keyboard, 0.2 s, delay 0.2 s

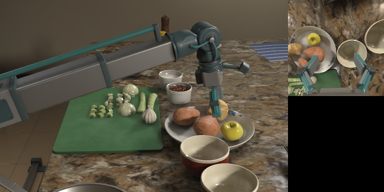R 212 546 1095, 22 98 3, -21 7 -97, 96. Camera 738, -1 42 91, 100 2 0

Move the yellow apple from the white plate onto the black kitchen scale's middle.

> d16 f24 w28 q3 l2
